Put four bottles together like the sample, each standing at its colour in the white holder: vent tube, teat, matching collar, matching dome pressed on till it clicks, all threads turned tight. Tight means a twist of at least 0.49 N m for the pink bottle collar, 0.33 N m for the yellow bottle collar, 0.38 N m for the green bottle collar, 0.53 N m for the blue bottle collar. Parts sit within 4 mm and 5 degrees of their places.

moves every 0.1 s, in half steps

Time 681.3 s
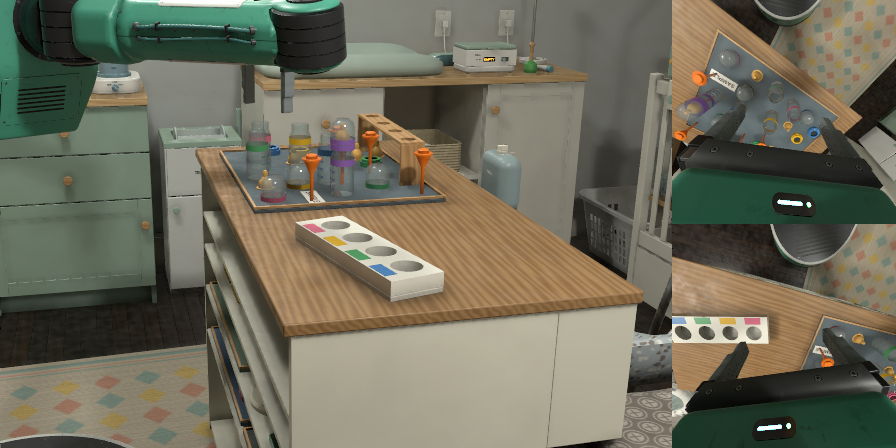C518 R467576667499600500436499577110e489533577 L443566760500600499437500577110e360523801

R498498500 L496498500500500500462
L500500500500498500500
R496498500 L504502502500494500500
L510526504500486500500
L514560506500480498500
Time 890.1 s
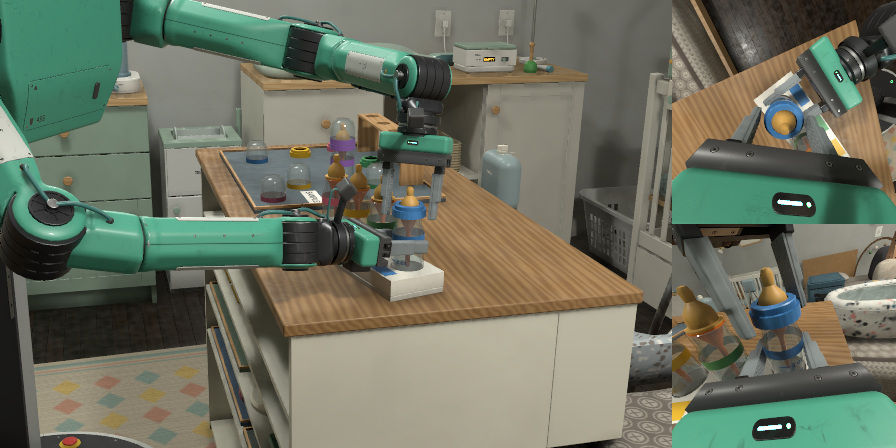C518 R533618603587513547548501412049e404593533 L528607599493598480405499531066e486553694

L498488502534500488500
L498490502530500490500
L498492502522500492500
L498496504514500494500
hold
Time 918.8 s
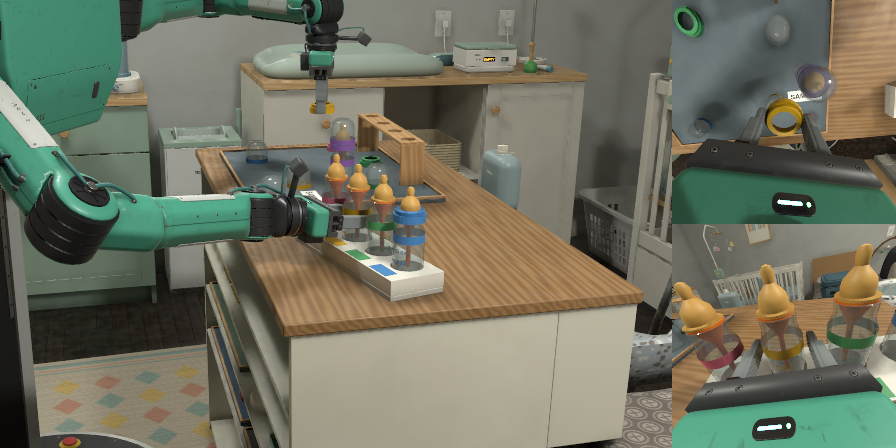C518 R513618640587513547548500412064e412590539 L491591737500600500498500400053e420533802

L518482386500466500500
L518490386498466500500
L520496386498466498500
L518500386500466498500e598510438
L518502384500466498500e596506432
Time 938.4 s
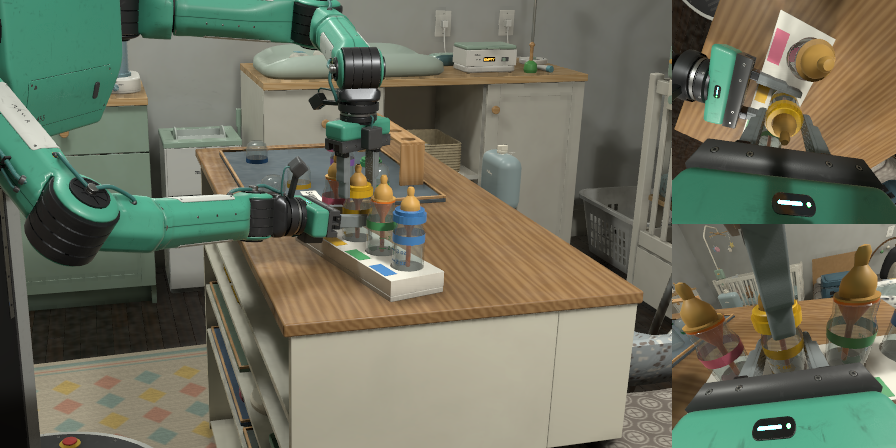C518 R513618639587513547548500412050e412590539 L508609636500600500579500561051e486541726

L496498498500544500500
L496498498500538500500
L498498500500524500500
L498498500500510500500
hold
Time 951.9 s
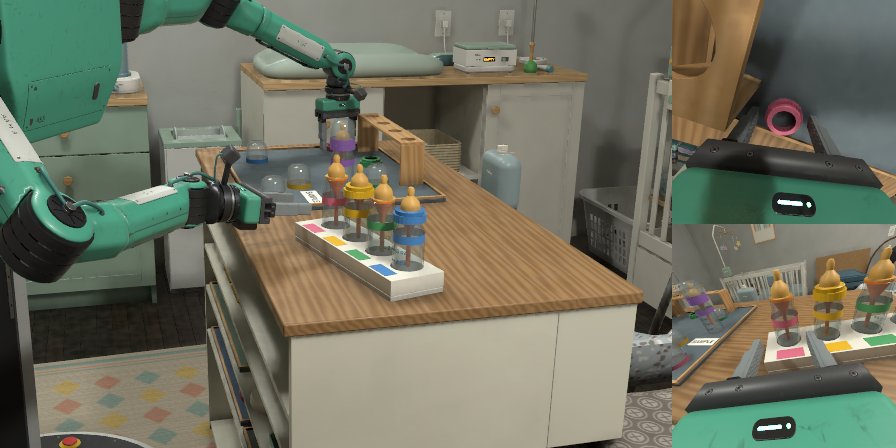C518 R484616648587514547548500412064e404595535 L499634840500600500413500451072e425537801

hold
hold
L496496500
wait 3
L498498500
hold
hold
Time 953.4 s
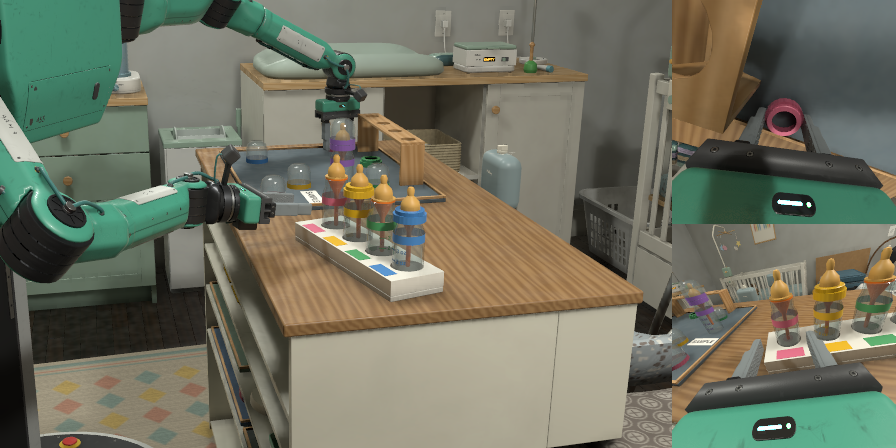C518 R484616648587514547548500412064e404595535 L499635840500600500413500451053e425537800

R520500508502500500500
R530502516 L496494498
R536504518
R538502518 L498482498
R538502518 L498464498
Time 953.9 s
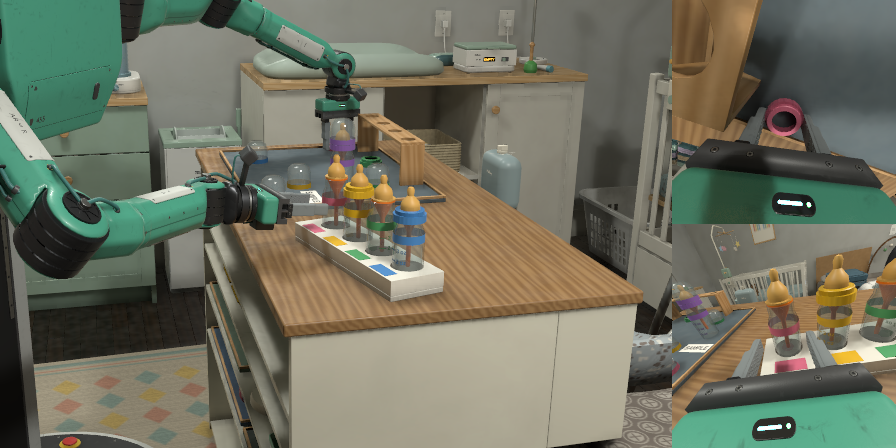C518 R492617652587514547548500412064e408596540 L499634840500600500413500451053e424537801

R538502518e526492532 L496440488500496500500
R538502518e526492532 L496416472500492500500e456492516
R536502516e524494530 L496408450500484500500
R530502514502500500500 L496420424500476500500
R522500508 L496440404500468500500
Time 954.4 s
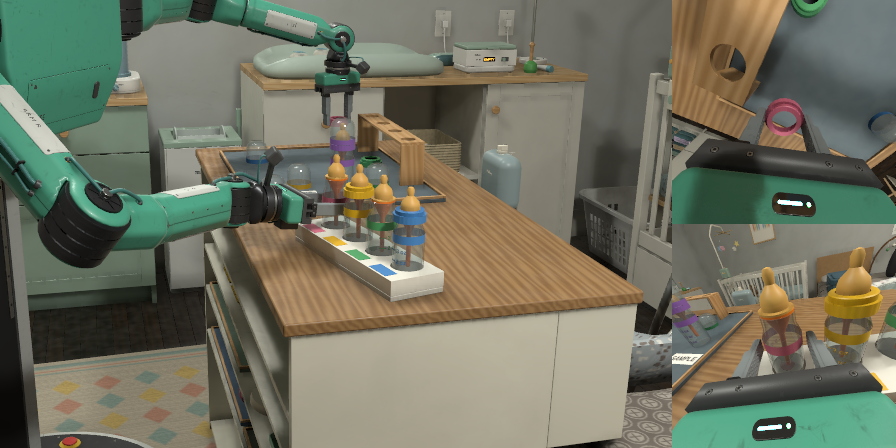C518 R502618657587513547548501412064e414595547 L499615830500600500419500442053e412535805

R508500504 L498456392500466500500
L498464388500464500500
L498466386500464500500
L498466386498464500500e498502500
L498466388498464500500e506506496
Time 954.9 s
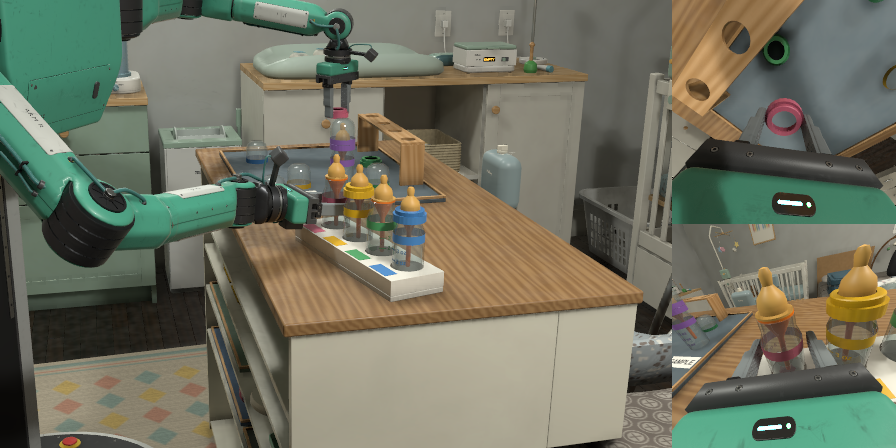C518 R503618657587513547548501412064e414595549 L499605802500600500441500419053e406534806

L498468388498462500500e514504496
L498466386500462500500e522500494
L498468386500464500500e528502494
L498466386500464500500
L498468386498464500500
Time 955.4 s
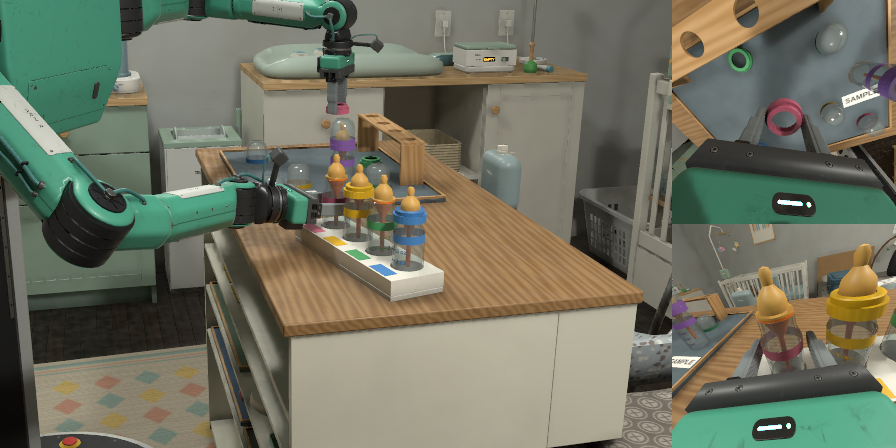C518 R503618657587513547548501412064e414595549 L499597772500600500471500404053e411535805

L498466386498464500500
L498468386500462500500
L498470386500462498500
L498478384500462498500
L498484384498462500500
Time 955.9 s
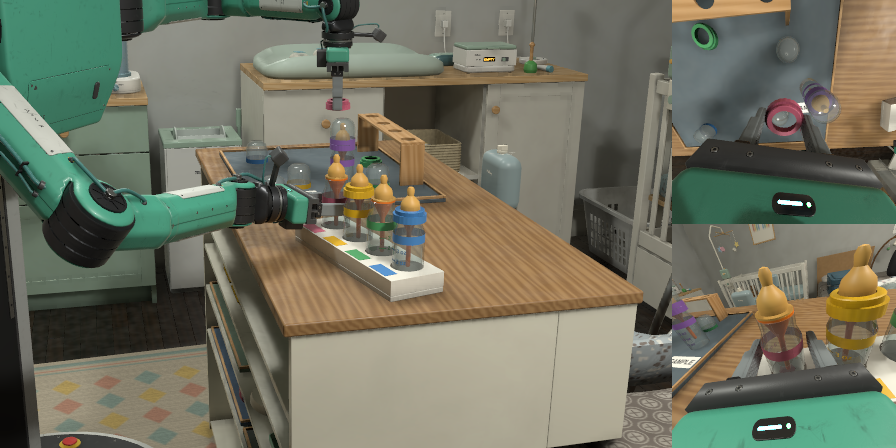C518 R503618657587513547548501412064e414595549 L499590743500600500504500400053e425534800

L498492382498462500500
Re500500502 L498496382500462500500e580492458
L498500382500462498500
L498498382498462498500
L496502382498462500500
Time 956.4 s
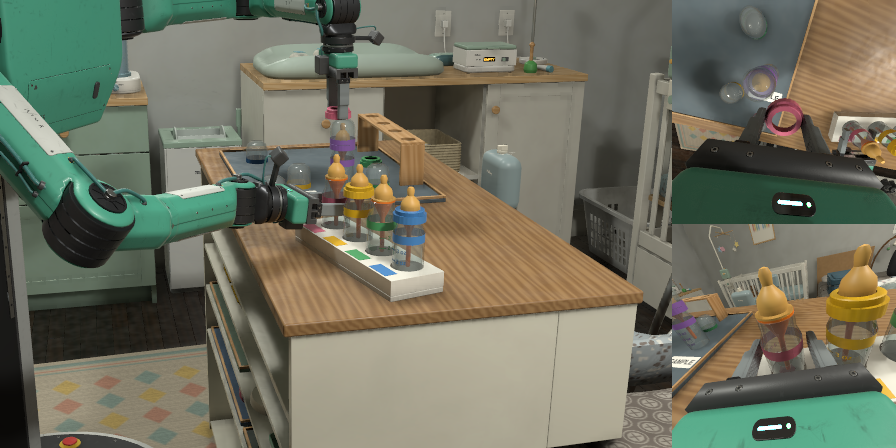C518 R503618657587513547548501412064e414595549 L499589712500600500537500407053e446533789

L498500382498462500500
L498502382500462500500
L496502382500462500500e580496418
L496500382498462498500e574494414
L496498382498462498500e570492406
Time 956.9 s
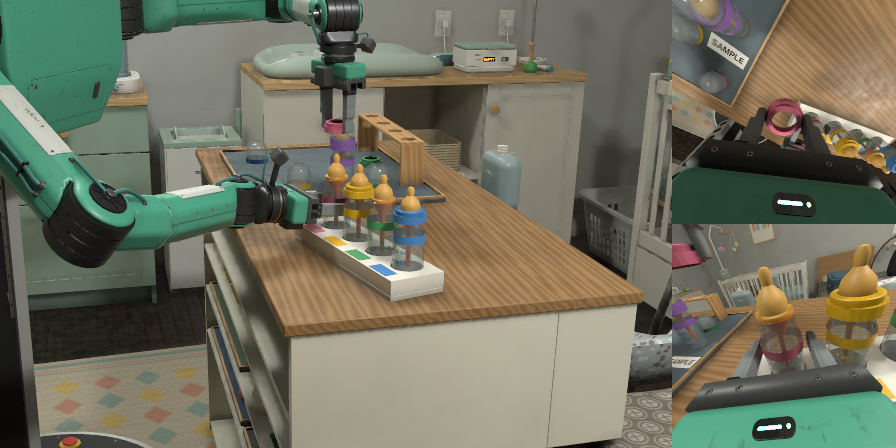C518 R504618657587513547548501412064e414595549 L498590682500600500566500425053e467532769

L496500384498464500500
L498500388498464500500
L498500406500470500500
L496500432500478498500
L496498460498488498500
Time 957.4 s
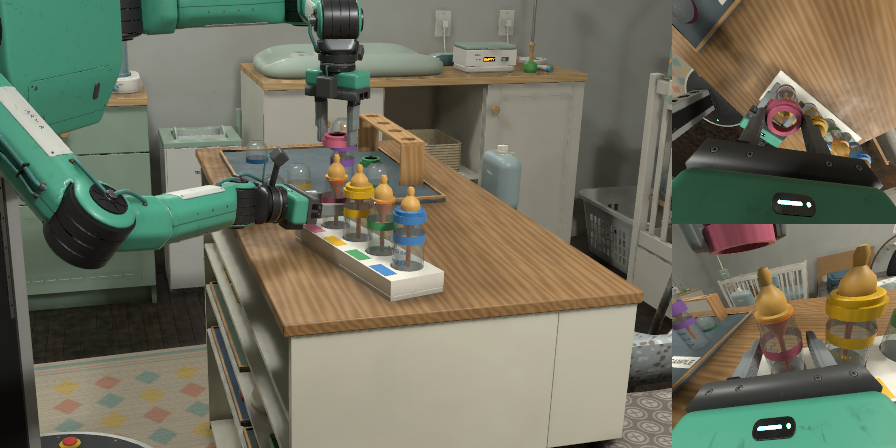C518 R504618657587513547548501412064e415595549 L498591656500600500585500447053e480532747

L496498484498494500500
hold
L498498500
hold
L498508498
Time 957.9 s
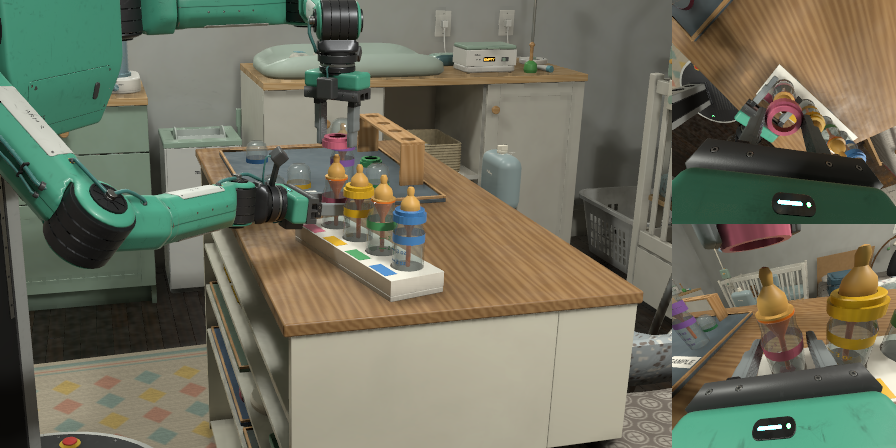C518 R503618657587513547548501412064e415595549 L498591654500600499586500449053e481532746

L496526498
L496546498
L496556498
L496552498
L498536498
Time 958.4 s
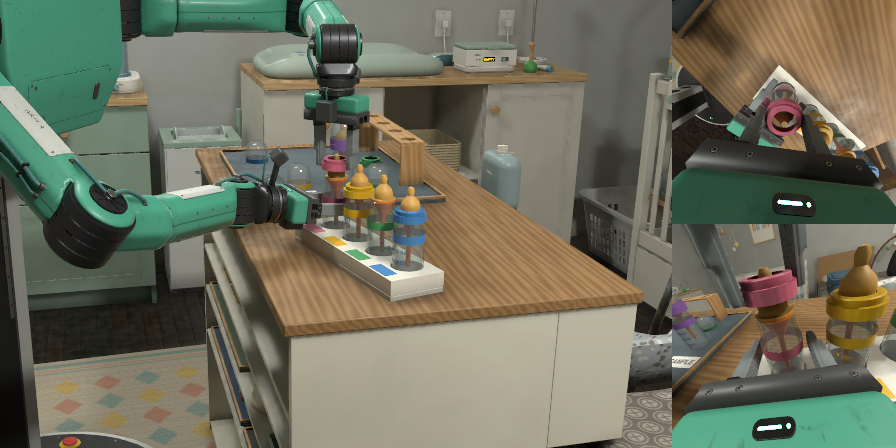C518 R504618657587513547548501412064e415595549 L498602654499600500586500449053e481538745

L498522498
L498516498
L498512500e502500494
hold
L496500500
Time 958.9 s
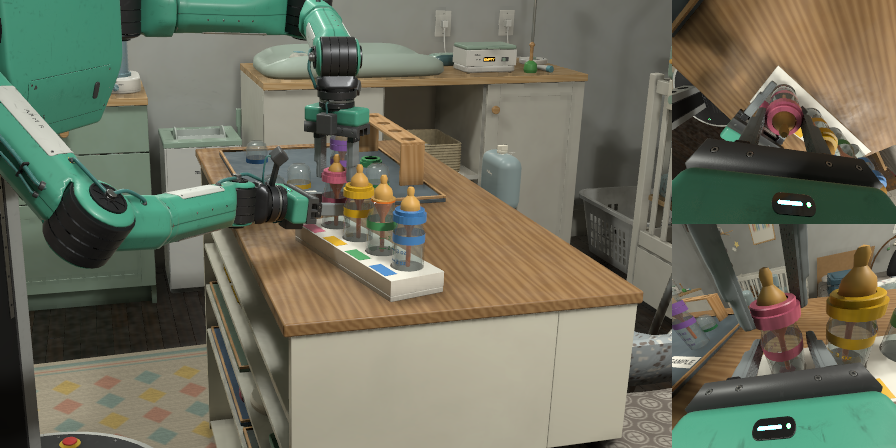C518 R503618657587513547548501412064e414595549 L498606654499600499586500449053e481539745

hold
R498498500
R498498500500500500460 L498500500502500500490
R498498500500500500460
R498498498500500500460
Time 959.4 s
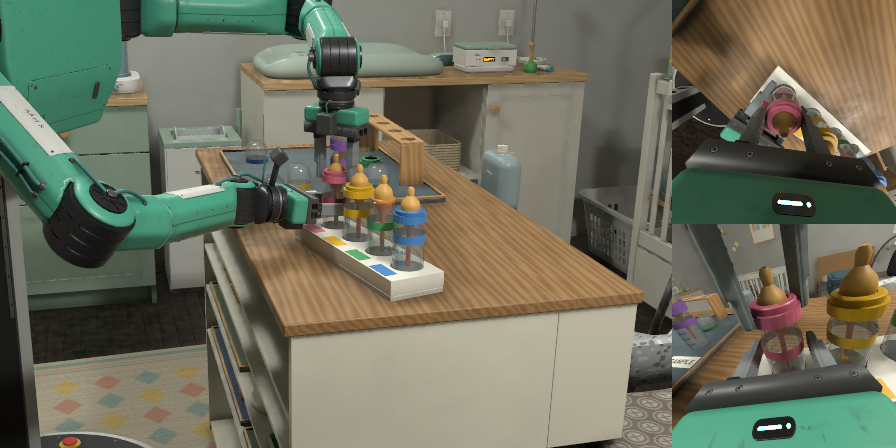C518 R503618657587513547548501412064e415595549 L498606654500600500586500449052e481539745

hold
hold
hold
R498496500500500500460
R498496498500500500490
R498496498500500498490 L496500500500504498500
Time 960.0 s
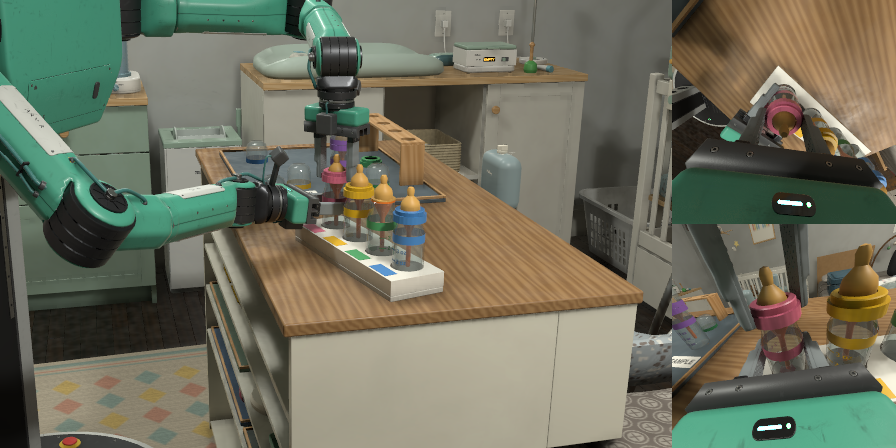C518 R503618657587514547548501412051e415595549 L498606654500600499586500449052e481539745

R498496498500500498490 L496500500500512498500
L496500500502528500500
L498500500502548500500
L498500500502572500500
L498500500502596500500
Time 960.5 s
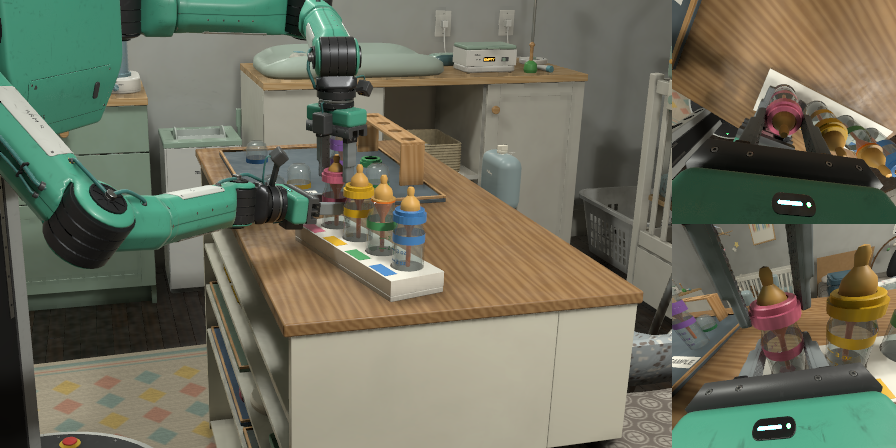C518 R504618657587513547548501412051e414595549 L498606654500600499564500423052e481539745

R496498500 L496500500502610500500
L496500500502614500500e502494496
L498500498502614500500
L498500498502614500500
L498502498502614500500
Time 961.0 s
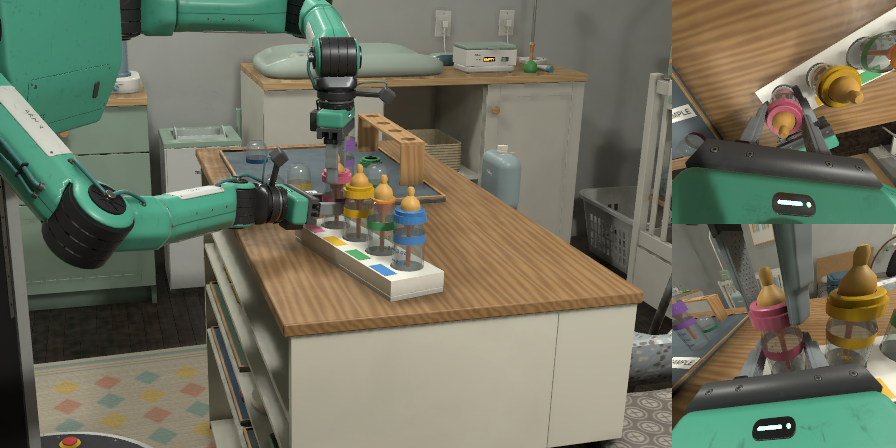C518 R504618657587513547547501412051e414595549 L498606654500600500469500405052e481538745

L498502498500614500500e502494496
L498502498500612500500
L498502498500614500500
L498502496500614500500
L496502496500614500500
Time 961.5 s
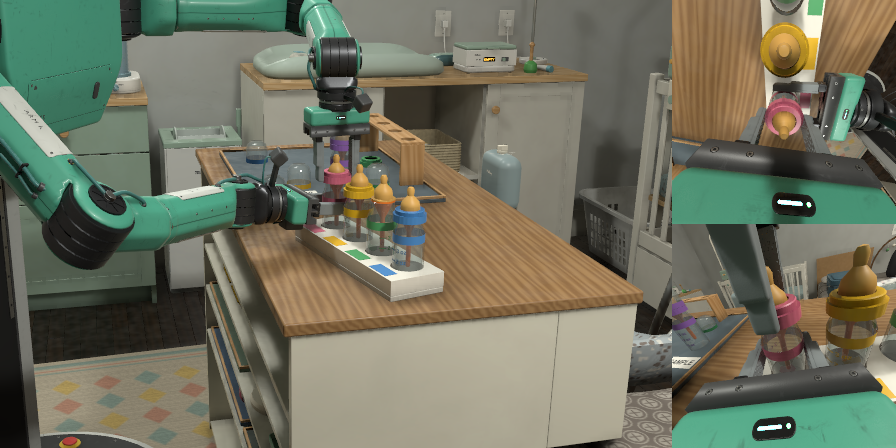C518 R504618657587513547547501412051e414595549 L498607654500600500403500476052e481537745

L496502496500614500500e502496496
L496502496500614500500
L496502496500614500500
L496502496500614500500
R498498500 L496502496500614500500e502496496
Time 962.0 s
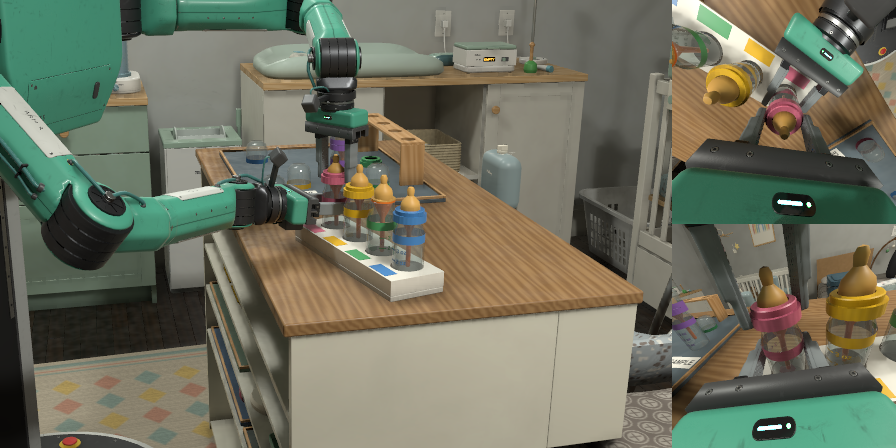C518 R503618657587512547547501412051e414596549 L498607654500600500429500571052e481536744

L496502496500614502500
L496502496500614502500
L494502498500614500500
L494502498500614500500
L494502498500614502500e502496496
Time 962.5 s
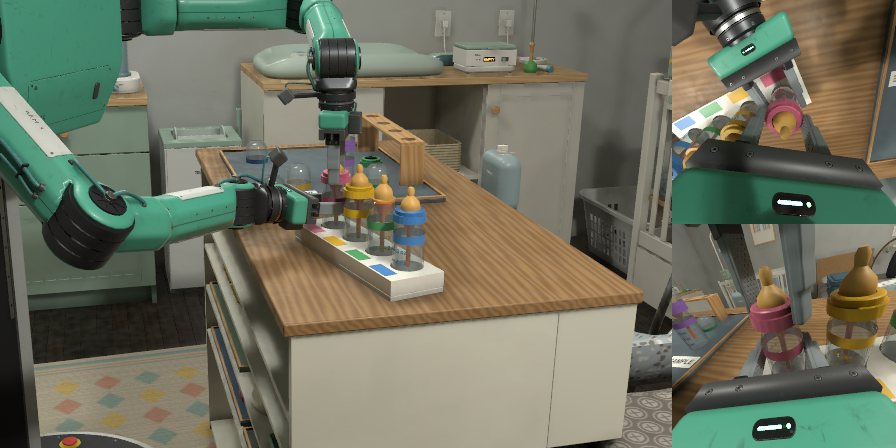C518 R503618657587513547548500412051e414595549 L498607654501600500524500597052e481535744

L496502498502606502500
L496502498500594502500
L494502498500578500500
L494502498500558500500
L496502498500546500500
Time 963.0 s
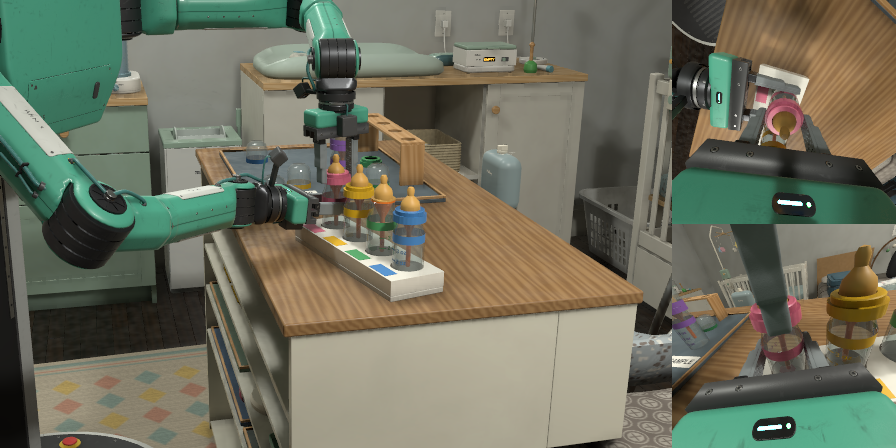C518 R503618657587513547548500412051e414595549 L498607654501600500583500556052e482534744

L496502498500542502500
L496502500500532502500
L496502500500516500500
hold
hold
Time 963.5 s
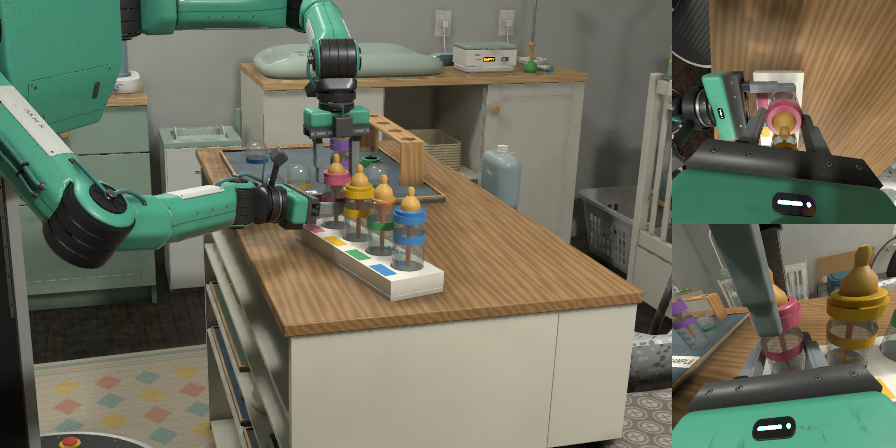C518 R503618657587513547548500412051e414595549 L498607654500600500595500532052e481534744

L496500498500498500510
hold
hold
L496498500
L496498500500486500500
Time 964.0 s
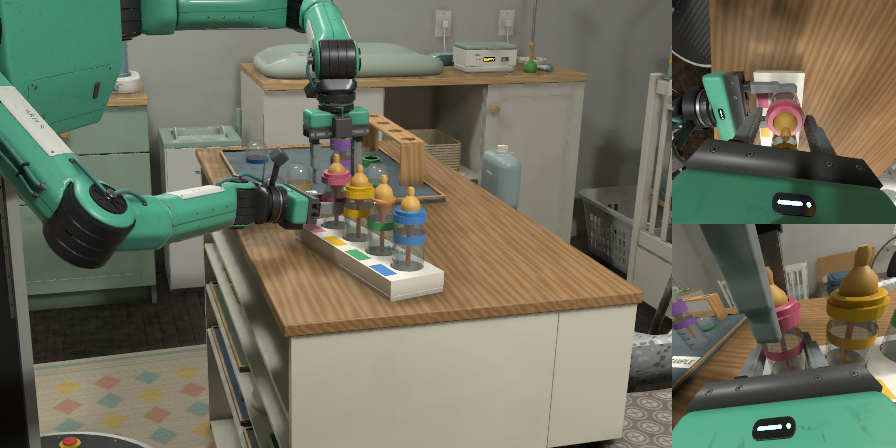C518 R504618657587513547548501412051e414595549 L498607654500600500595500532062e482535744

L498498500500460500500e502498496
L498498498500430500500
L498498498500406500500
L498498498500392500500
L498498500498386500500e502498498
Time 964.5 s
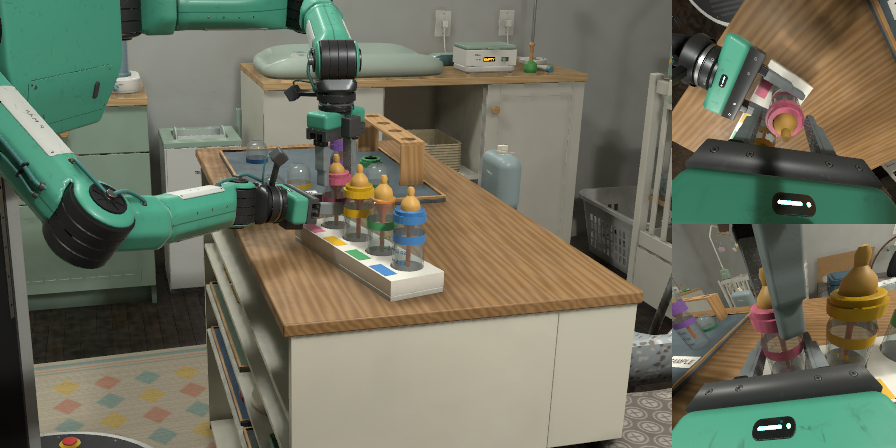C518 R503618657587513547548501412051e414595549 L498608654500600500555500583062e482535744

L498498500498386498500
L496496500500386498500
L496498498500386500500
L498498498498386500500
L498498498498386500500e500506500
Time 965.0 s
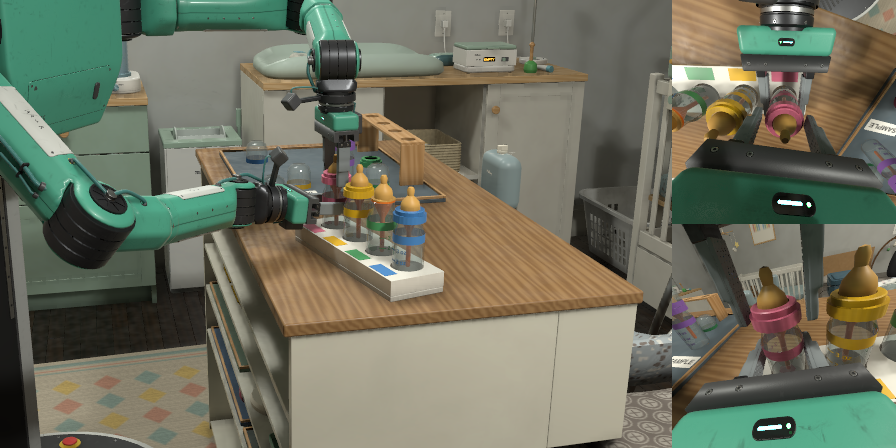C518 R503618657587513547548501412051e414595549 L498608654500600500457500590062e482536744

L498496500498388500500
L498498500500388498500
L496500500500386498500e502504494
L496498498500386500500
L498496498498386500500
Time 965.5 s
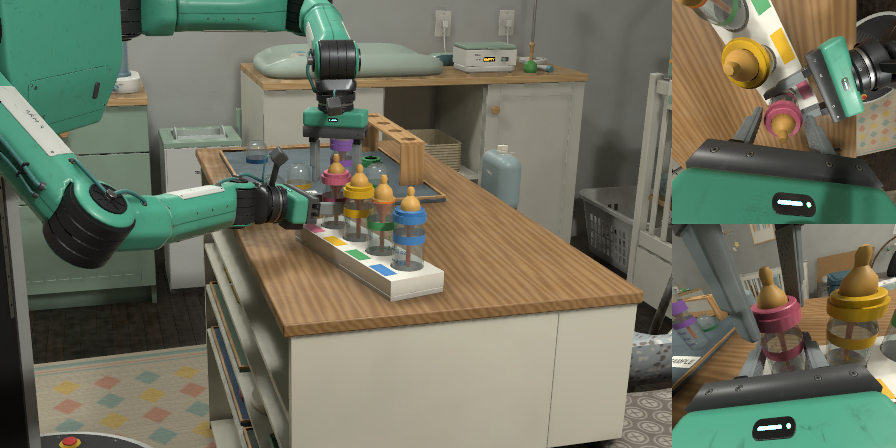C518 R503618657587513547548501412051e414595549 L498608654500600500401500510062e481537744

L498498500498386500500e500504500
L496498500500386498500
L498498498500388498500
L498498498500388500500e502506494
L498498498498386500500
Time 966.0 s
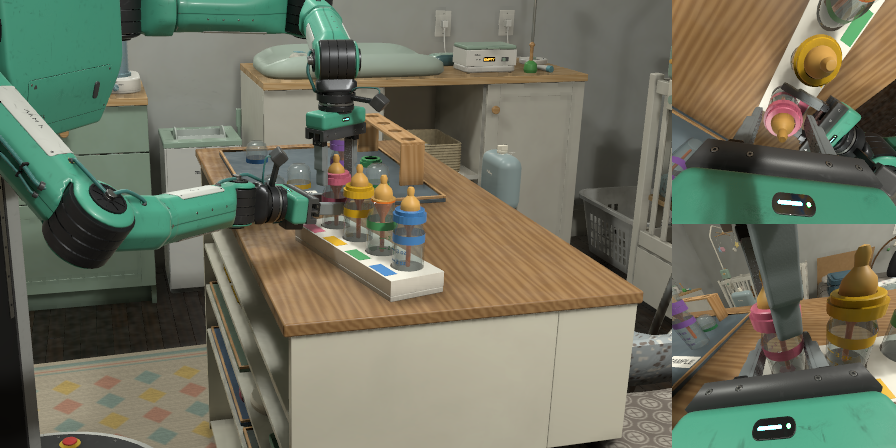C518 R503618657587513547548501412051e414595549 L498608654500600500439500420062e481538744

L496498500498386500500
L496498500500386500500e500506500
L498498500500386500500
L498498498500388498500e502504494
L496498498500388498500
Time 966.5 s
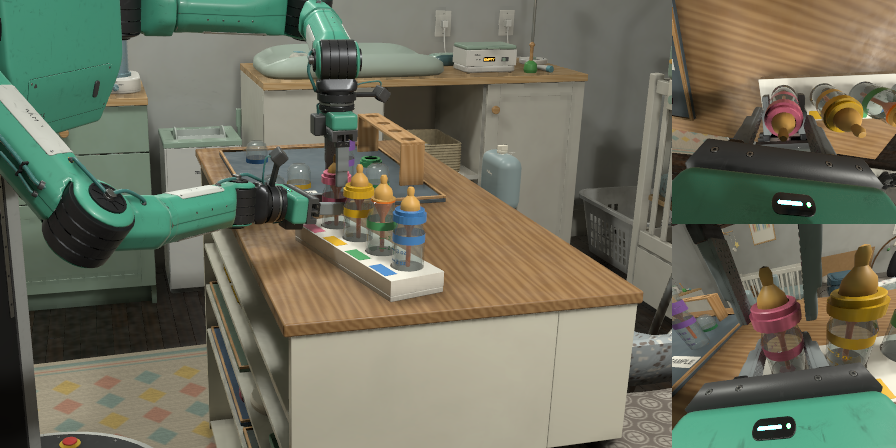C518 R503618657587513547548501412051e414595549 L498608654500600500537500407062e481539745

L498496498500386500500e502500496
L498498500498386500500
L498498500500402500500
L496498500500430500500
L498498498500452500500
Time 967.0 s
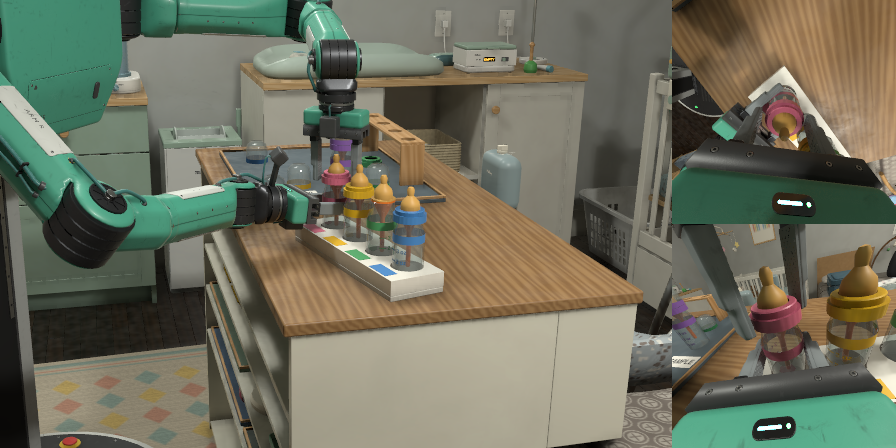C518 R504618657587513547548501412051e414595549 L498607654500600500595500470062e481540745

L498498498500460500500
L498498498500470500500
hold
hold
hold
hold
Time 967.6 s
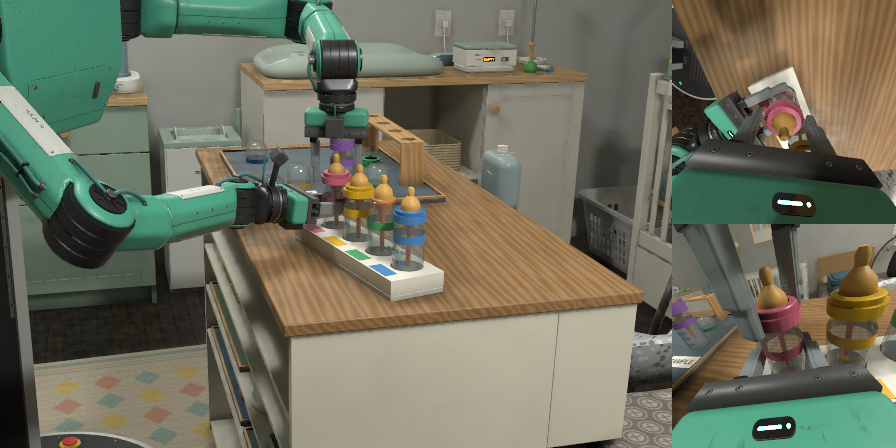C518 R503618657587513547548501412051e414595549 L498608654500600500600500491062e481541745

hold
L496498498
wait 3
L496498500500500498460
L496498500500500498460
L498498500500500500460
L498500498500500500490
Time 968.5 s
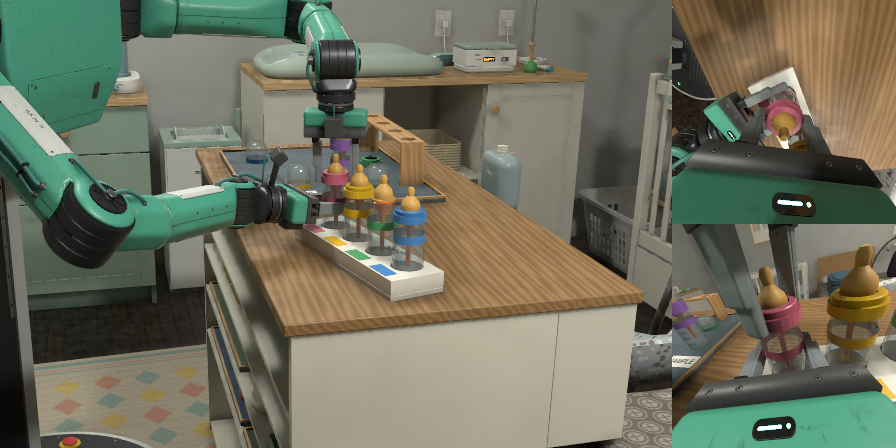C518 R503618658587513547548501412051e414595549 L498608654500600500600500491053e481541745

L498498498500504500490
R498498498500500500500 L496498498500510500490
L496500498500526500500
L496500500500548500500
L496500500500574500500e502494494
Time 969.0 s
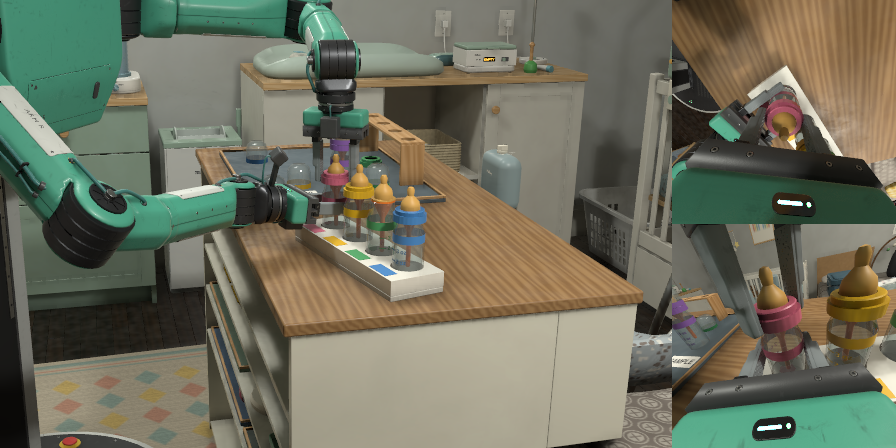C518 R503618657587513547548501412051e414595549 L498608654500600499594499466053e481541745

L496500500502596500500
L498500498502608500500
L498500498502612500500
L498500500502614500500e502494496
L498500500500614500500
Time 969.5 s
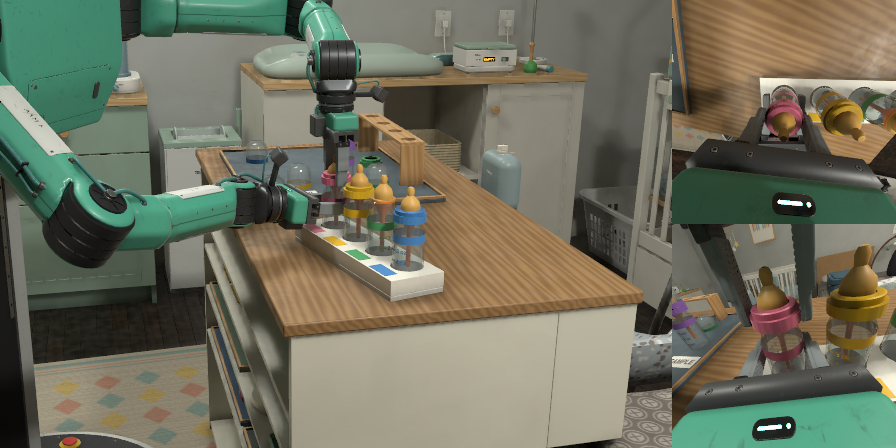C518 R503618657587513547548501412051e414595549 L498608654500600500524500403053e481539745

L498500498500614500500
L498500498502614500500
L496500498502614500500e502496496
L498500498500614500500
L498500498500614500500
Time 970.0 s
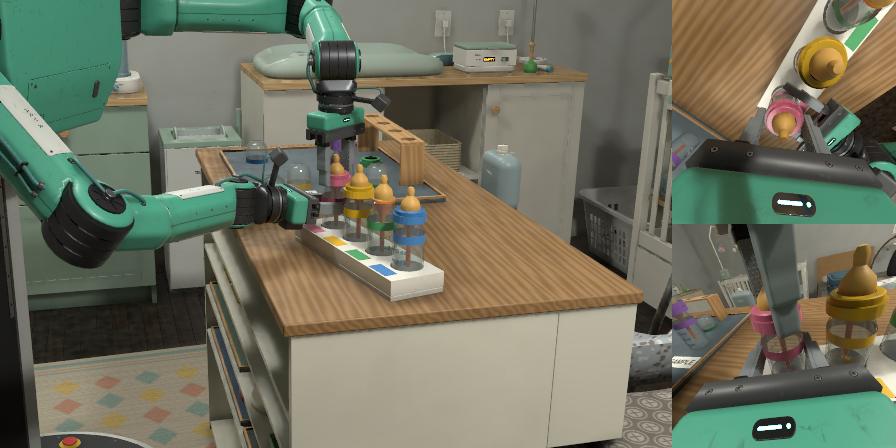C518 R503618657587513547547501412051e414595549 L498608654500600500429500429053e481538744

L498500498500614500500e502494496
L496500498500614500500
L496500496500614500500
L496500496500614500500
L496500496500614500500
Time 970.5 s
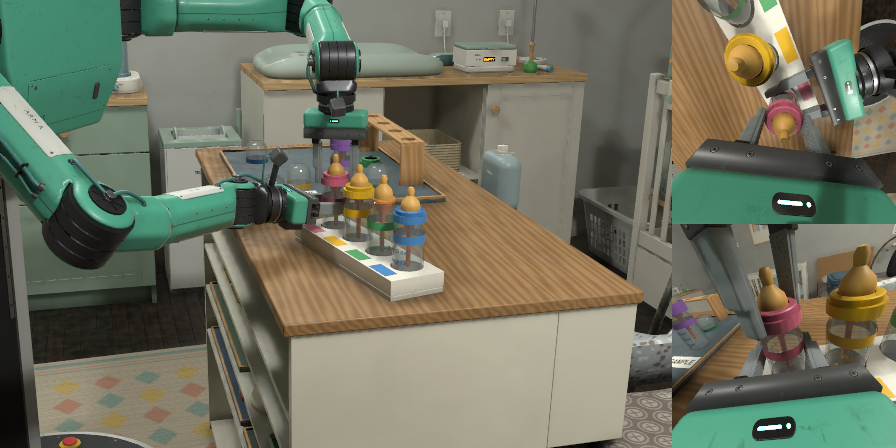C518 R503618657587513547547501412051e414595549 L498608654500600500403500524053e481537744

L496500498500614500500e502494494
L496500498500614502500
L496500496500614502500
L496500496500614500500
L496500498500614500500
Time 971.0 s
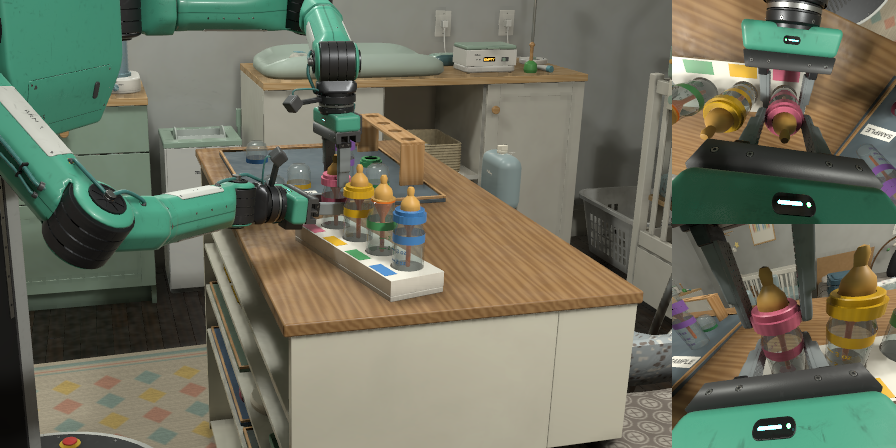C518 R503618657587513547548501412051e414595549 L498608654500600500470500595053e482536744

L496500498500614502500e502494496
L496500498502614502500
L496500498502614500500
L494500498500608500500
L496500498500596500500
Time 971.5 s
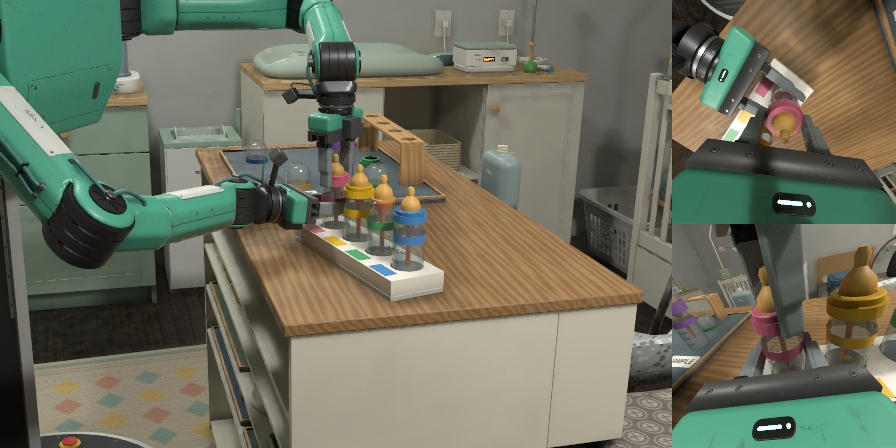C518 R503618657587513547548500412051e414595549 L498608654500600500564500577053e482535744

L496500498500580500500
L496500498502560500500
L496500498500548500500e502496496
L496500498500544500500
L496500500500534500500
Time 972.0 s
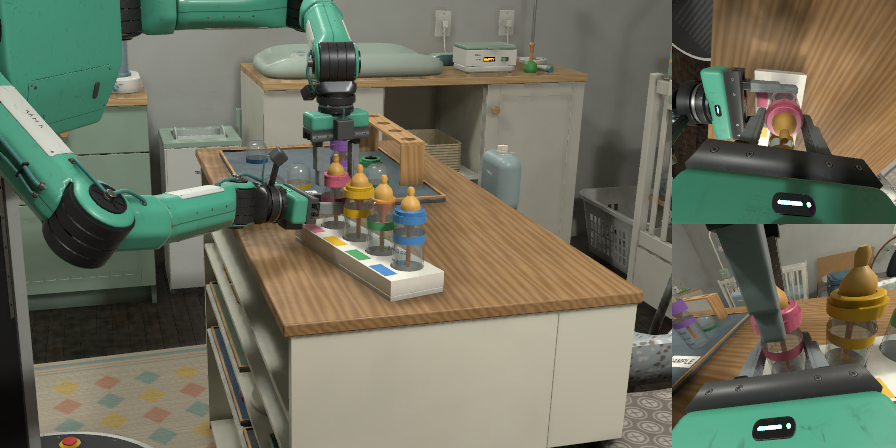C518 R503618657587513547548501412051e414595549 L498609654500600500593500537053e482534744

hold
hold
hold
L496500498500500500510
hold
hold
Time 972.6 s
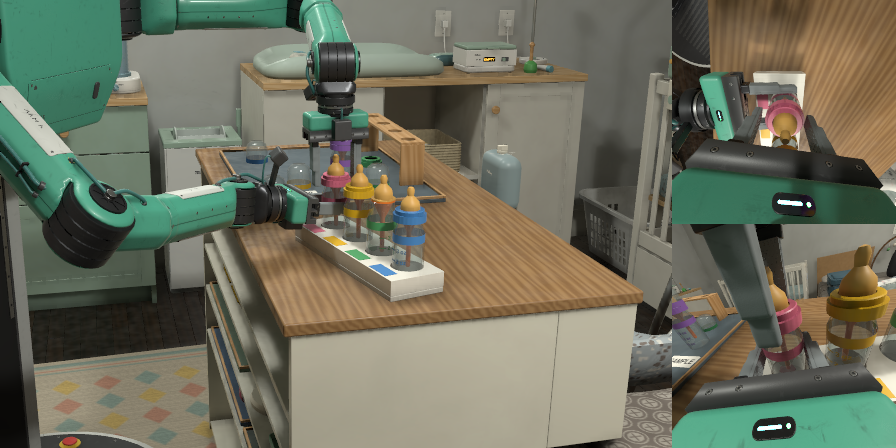C518 R503618657587514547548501412051e415595549 L498609654500600500595500532063e482534744

hold
L498496500500484500500
L498498500500458500500
L498498500500430500500
L498498498500406500500e502502496
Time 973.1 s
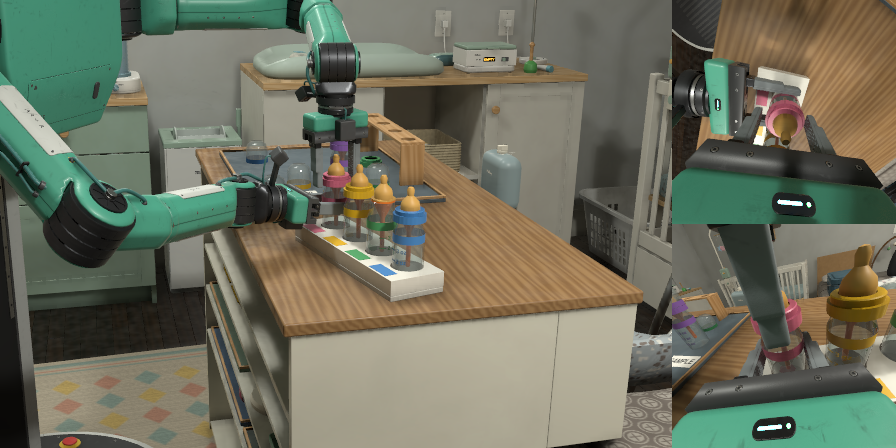C518 R503618657587514547548501412051e415595549 L498609654500600500582500557063e482535744

L498498498500392500500
L498498498498388500500
L498498500498386500500e500504500
L498498500500386498500
L498496500500394498500
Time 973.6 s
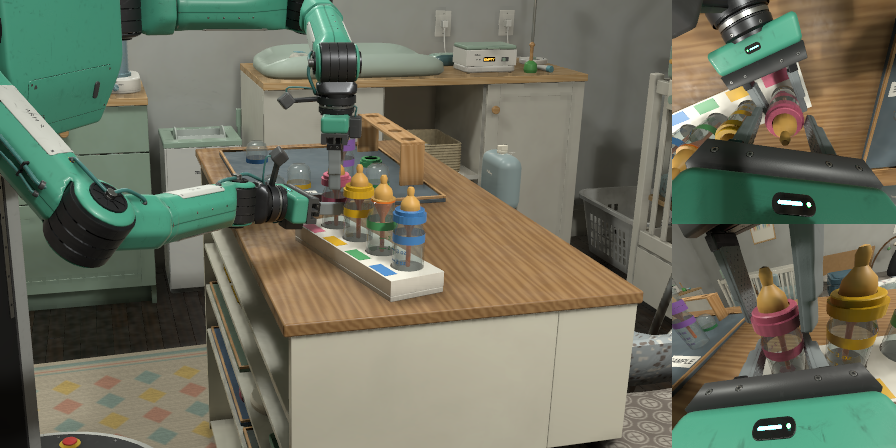C518 R503618657587514547548501412051e415595549 L498609654500600500496500600063e482535744

L496498498500406500500
L498498498498424500500
L498498498498444500500e502496496
L496498500500456500500
L496496500500460500500
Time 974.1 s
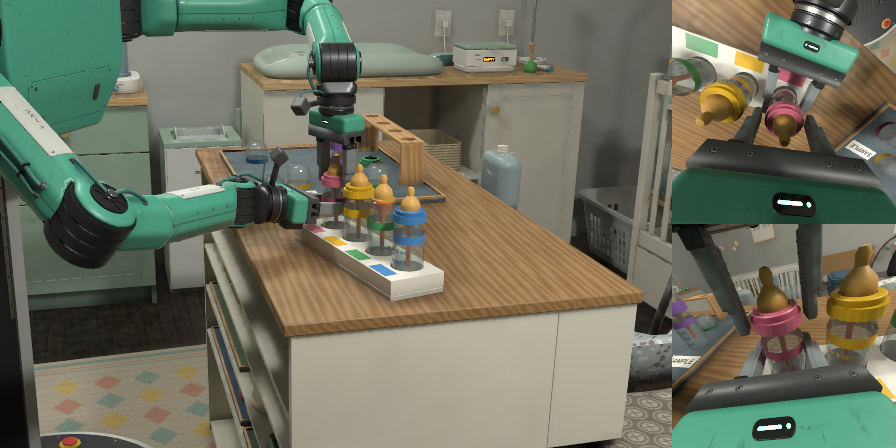C518 R503618657587514547548501412051e415595549 L498609654500600500437500578063e482536744

L496498498500468500500
hold
hold
L498498500
hold
L498498500500500500460
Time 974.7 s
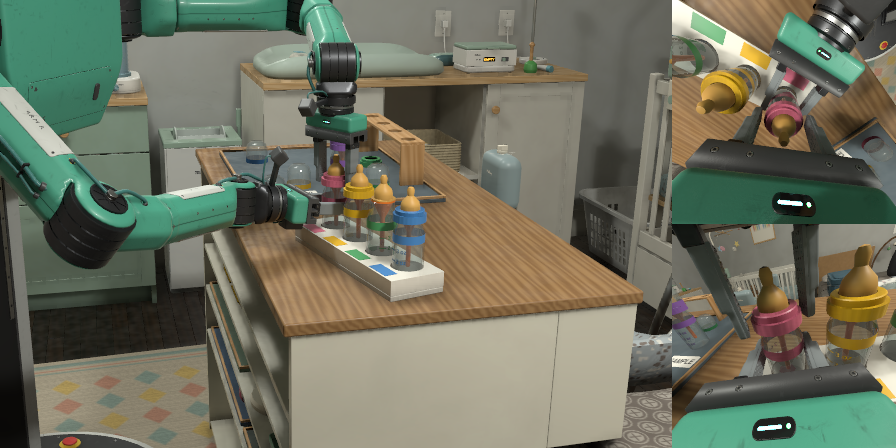C518 R503618657587514547548501412051e415595549 L498609654500600500427500568063e482536744

L498498498500500500460
L498498498500500498460
L498498498500500498490
L498498500500504500490
L498498500500512500490
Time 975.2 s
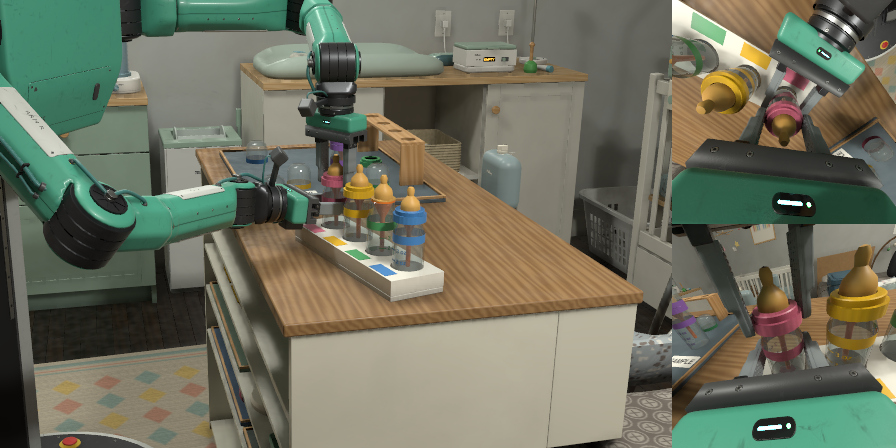C518 R503618657587513547548501412051e415595549 L498609654500600500427500569053e482536744

L498498500500528500500
L496498498500548498500
L498498498502572498500
L498498498502594500500
L498498498500608500500
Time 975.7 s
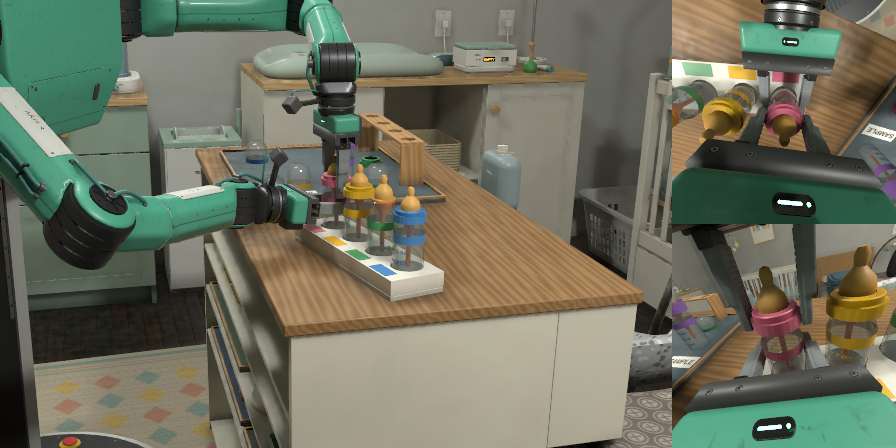C518 R503618657587513547548501412051e415595549 L498609654500600500470500596053e482536744

L498498498500612500500e502494494
L498498498500604500500
L498498498500588500500
L496498498500572500500
L496498498500562500500
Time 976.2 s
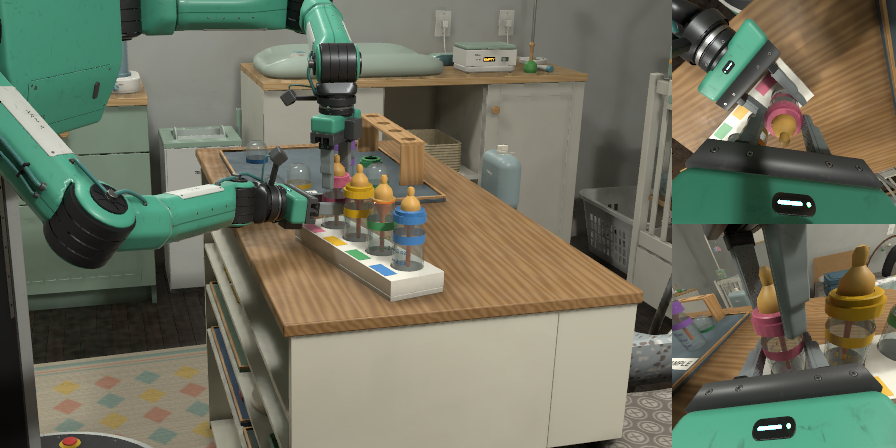C518 R504618657588514545546501411051e414595549 L498609654500600500550500587053e482535744

L496498498500550500500
R498496504500494500490 L496498498500536500500
R498496504500494500490 L496498498500524500500
R498496504500494500490
hold
